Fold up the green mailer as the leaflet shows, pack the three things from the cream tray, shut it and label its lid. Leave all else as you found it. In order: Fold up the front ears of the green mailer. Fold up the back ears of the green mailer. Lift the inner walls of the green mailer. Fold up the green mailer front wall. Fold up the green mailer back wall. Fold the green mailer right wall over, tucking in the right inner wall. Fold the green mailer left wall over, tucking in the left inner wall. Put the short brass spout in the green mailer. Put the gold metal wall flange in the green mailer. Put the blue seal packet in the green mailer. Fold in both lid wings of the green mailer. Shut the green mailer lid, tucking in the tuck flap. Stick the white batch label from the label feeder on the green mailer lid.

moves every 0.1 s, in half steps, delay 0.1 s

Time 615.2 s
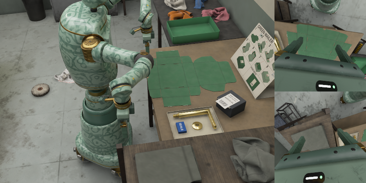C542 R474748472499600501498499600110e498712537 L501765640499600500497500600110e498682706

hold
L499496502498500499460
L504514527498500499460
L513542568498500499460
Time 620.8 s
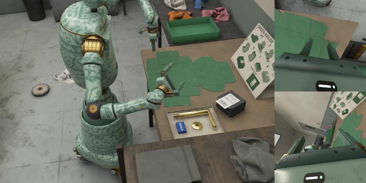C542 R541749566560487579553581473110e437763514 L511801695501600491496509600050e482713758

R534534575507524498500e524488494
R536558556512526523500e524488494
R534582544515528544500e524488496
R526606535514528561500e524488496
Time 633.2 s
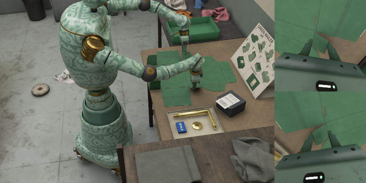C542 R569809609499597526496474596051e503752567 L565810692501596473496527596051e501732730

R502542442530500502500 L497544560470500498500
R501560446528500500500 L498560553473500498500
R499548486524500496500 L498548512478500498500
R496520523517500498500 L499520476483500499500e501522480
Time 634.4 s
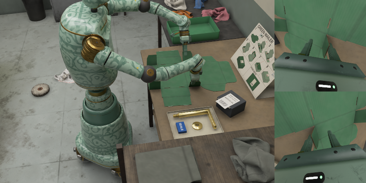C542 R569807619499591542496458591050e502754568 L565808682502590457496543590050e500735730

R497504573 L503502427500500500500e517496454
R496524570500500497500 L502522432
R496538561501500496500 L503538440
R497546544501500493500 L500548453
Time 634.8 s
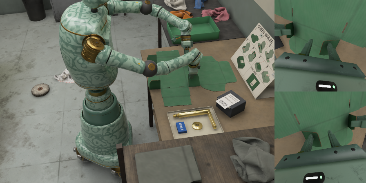C542 R568810635499591542496458591050e503753581 L566812666502591458496542590050e504736718

R498546530501500490500 L500546469
R498530514 L500530484
R499506502 L500506497
R500468482501500506500 L499468520
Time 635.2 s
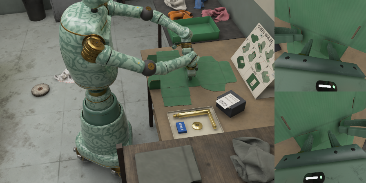C542 R568817639503591542494458591050e502756584 L566818662502591458496543590050e504741712

R501442459501500511500 L497442541
R502442439e509478448 L496442564
R502460426e503488437 L495460574
R503484422e496500442 L496484577
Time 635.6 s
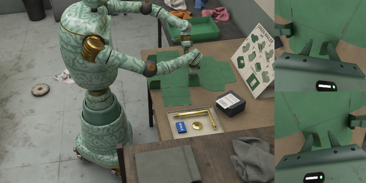C542 R568807629499591542496458591050e503753578 L565809671502591458496542590050e503735722

R496502427500500500500 L491502573501500498500
R476506438494500492500 L472506562506500492500
R451500449490500484500 L448500547511500483500e461466587
R433498455488500480500 L431496542515498479500
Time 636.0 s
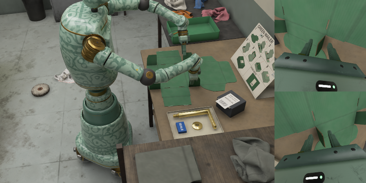C542 R566807615503592539494461592050e500755564 L562808685506592460497540592050e498733734

R431500442484500484500 L428500552517498486500
R436504426480502493500 L431506567521500497500
R447508414476502506500 L438510581524500509500
R453510406474502515500 L445510587526498516500
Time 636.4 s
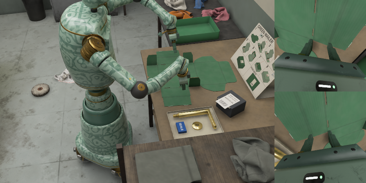C542 R552807602512595528492473596050e490760544 L547809697514595473500528596050e489725750

R457510404473502517500 L449510590526498519500
R457510407473502517500 L450510588525498520500e482482519
R471506434483502512500 L463506563517498514500e487486513
R487502471492500506500
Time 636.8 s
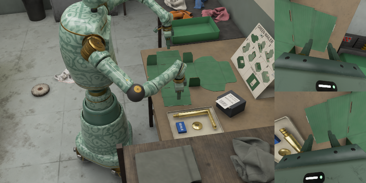C542 R543809583501600510496490599050e485756534 L537811716502599489495511599050e483722757

L498500506
hold
R500500500 L500502497502500501540
R500528500 L501530480502500501540
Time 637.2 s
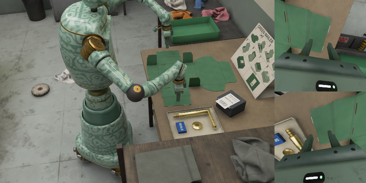C542 R543809581500600508496492600050e485755533 L536811717501600491495509599050e483721757

R500566500 L502564460500500500540
R500574503 L501570462500502500519
R500552503 L501550477
R498526506 L500528487
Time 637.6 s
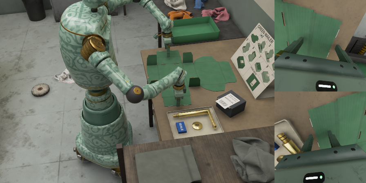C542 R543821581499600508496492600050e484759536 L536822711500600491496509600108e487727752

R497512510 L499512489
R500506516 L498510483
R499506520 L499510476
R499502520 L499506476
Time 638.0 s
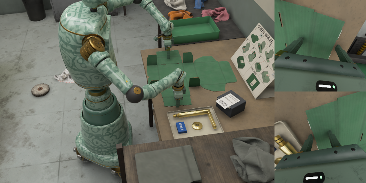C542 R542823583500600507496493600051e484761537 L536824710501600495496505600109e489728750

R500498513 L500502482
R501494506 L499496486
R501490506 L499492486
R498482509508500499500 L499484489487500500500
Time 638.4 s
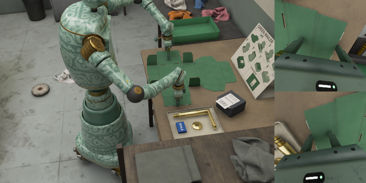C542 R543823584500600507496493600051e484761538 L536824708500600494496506600109e490728749

R498476512514500499500 L499474492483500499500
R498470514518500500500 L499466489481500497500
R497466516519500503500 L500460484480500499500
R498460522520500501500 L499456479480500499500
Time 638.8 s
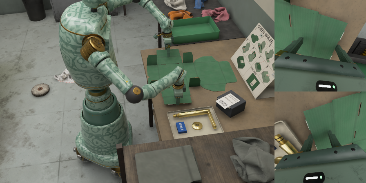C542 R543818584500599514496486599051e483760536 L536819708501599486496514599109e487727752

R498458527523500501500 L501452474477500499500e485484518
R497456534523500501500 L498452467477500499500
R496460539520500501500 L499456463480502499500
R497466547517498501500 L499460455482502500500
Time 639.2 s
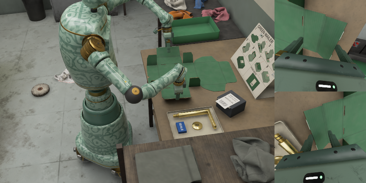C542 R542809588499597526496474597051e483757533 L537809704502597475496526597109e484724756

R496472549516498500500 L498466452482500500500
R498490514516500500500 L499488486483500499500
R500514466513500500500 L497514534486500498500
R503542434497500500500 L496544564500500500500
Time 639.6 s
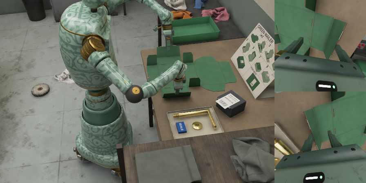C542 R542805591499594534496466594050e484756533 L537804701502594467496533594108e483722757

R502558429479500501500 L496562567520498501500
R500546450477500499500 L497552547522500502500
R499520479 L499522520510500501500
hold
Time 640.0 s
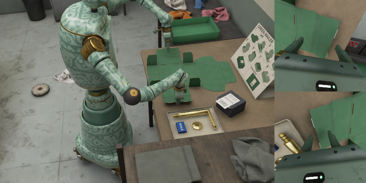C542 R543815580499597524496476597050e480758531 L536815712501597475496525597108e481727758

hold
R500498500
hold
R499508502 L500510497
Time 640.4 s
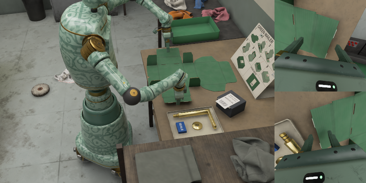C542 R543814580499597524496476597050e480758531 L536815712501597475496525597108e481727758

R499532507 L500532487
R499546510 L501544483
R499532510 L502530486
R498508509510500501500 L501504490490500499500e496504502
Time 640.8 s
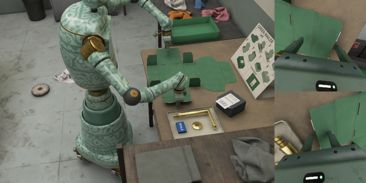C542 R543821581499597524496476597050e480760533 L536821710501597476496525597108e483730756

R498490514537500502500 L497486487462500499500e472516521
R500482516551500501500 L499474486447500498500e460526529
R501476514537502499500 L500470482461500496500
R500470516516500500500 L501466477481500497500
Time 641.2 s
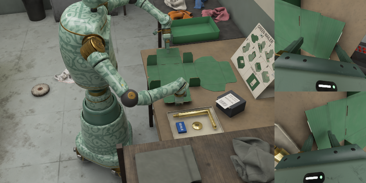C542 R542819584498589547496453588050e478762532 L536817708502589454496546589108e479732759

R498458522502500501500 L501456477496500499500
R497452531494500501500 L499454470503500500500
R498458540487500500500e521490512 L499460457510500501500
R497460547486500498500 L501460449514500502500
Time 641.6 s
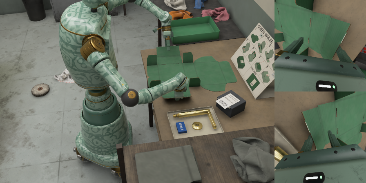C542 R542810589498588547497453588050e478760531 L536809703502588453496547588108e478730760

R496446554 L502446444
R497432560497500500500 L500434440
R496432570 L499432432
R497440578 L503440422e531464469
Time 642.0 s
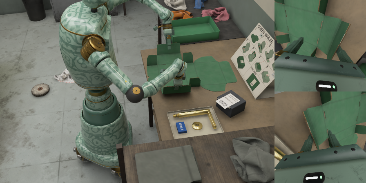C542 R542799601499591541497459591050e484757534 L537797691502591458496542591108e483723757

R496454586 L504452414e540470458
R495468590 L504466407e543478452
R494484594 L501484405e543488445
R496492567 L501492433
